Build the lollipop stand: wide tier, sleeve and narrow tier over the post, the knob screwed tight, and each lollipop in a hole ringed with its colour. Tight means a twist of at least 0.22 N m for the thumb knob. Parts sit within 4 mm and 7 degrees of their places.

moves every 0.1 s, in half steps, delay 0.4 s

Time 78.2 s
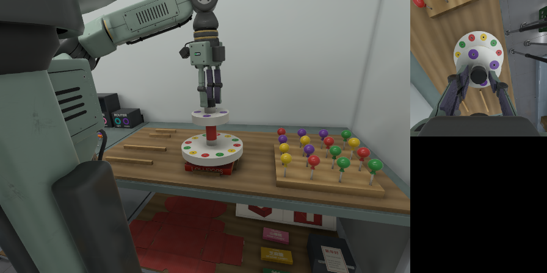C522 R504530394500600500446500416042e418496384

R500500500500500500500
hold
hold
hold
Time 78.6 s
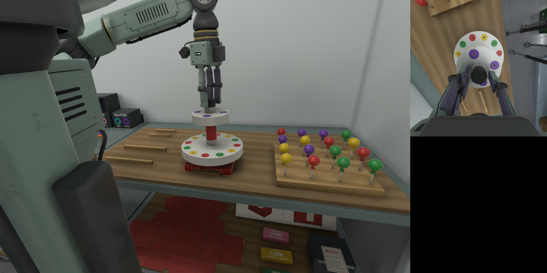C522 R504530394500600501447500415039e418495384

R500500500500508500500
R500500500500546500500e507528520
R500500500500590500500
R500500500500614500500
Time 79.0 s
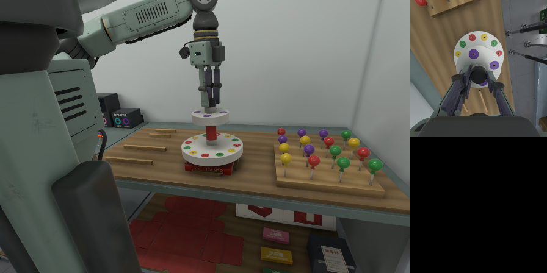C522 R504530394500600501447500415032e418495384

R500500500500618500500e515538525
R500500500500618502500e509520514
R500500500500616502500e502504504
R500500500500616502500e498494496
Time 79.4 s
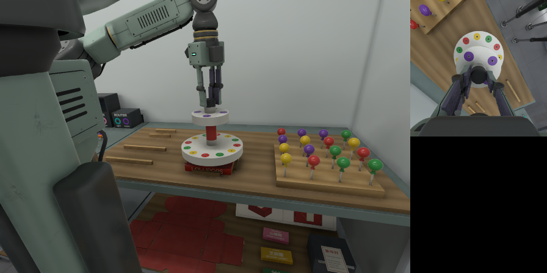C522 R504530394500600501417500444031e419500387

R498500500500618502500e500500500
R498500500500618502500e502502502
R498500500500618502500e500496498
R498500500502618502500e498490494
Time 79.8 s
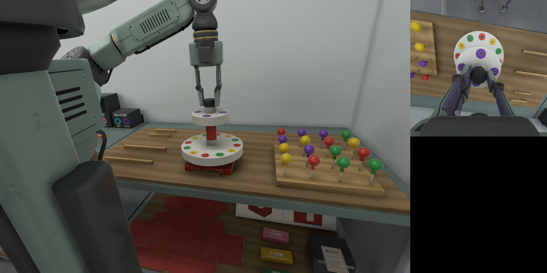C522 R504530394500600501403500524031e421506391

R498500500502616502500e502502502
R498500500502620502500e500502502
R498500500502616502500e498496498
R496500502502618502500e498494496
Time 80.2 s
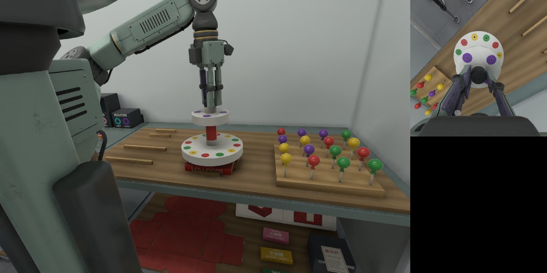C522 R504530394501600500453500588031e421506390

R496500502502618500500e498498498
R496500502502618500500e498500498
R498500502502616500500e500500500
R498500502502618500500e498500500
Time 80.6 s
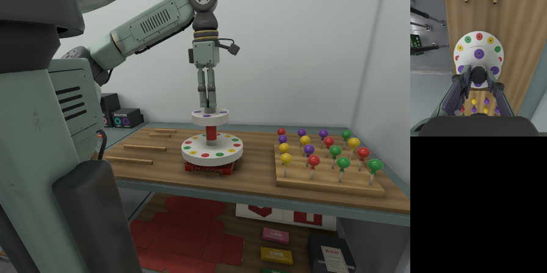C522 R504530394500600500534500594031e421506391

R498500502502614500500e496494496
R498500504502602500500e498502500
R498500504502588500500e498504500
R498500504502566500500e498498498
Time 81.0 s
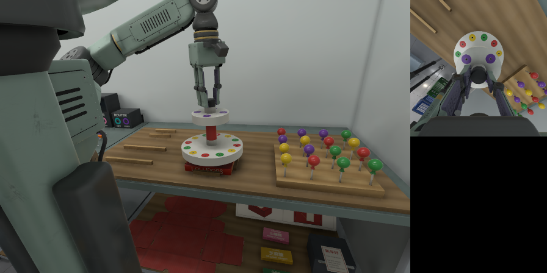C522 R504530394500600499593500538031e421506391

R500500504502552500500
R500500504500538500500
R500500504500528500500
R500500502500516500500
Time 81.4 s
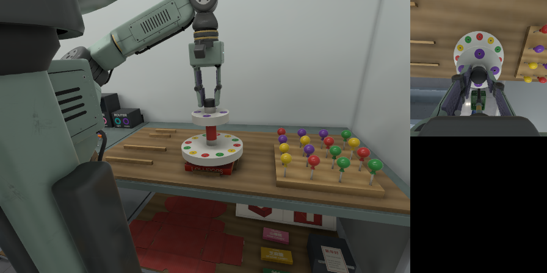C522 R504530394500600500596500471031e421506391

R500500502
hold
R500500500500500500500
hold
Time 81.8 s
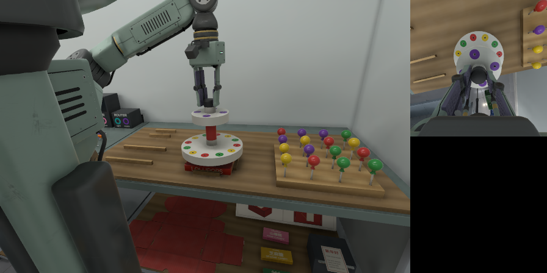C522 R504530394500600500586500449031e422507392

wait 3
R500500500500512500500e496490494
R500500500500522500500e492482488
R500500500500530500500
R500500500500532500500
R500500500500498500500
hold
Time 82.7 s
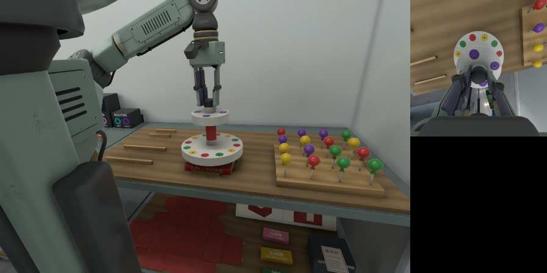C522 R504530394500600500584500446031e422507391

hold
hold
hold
R500500500500512500500
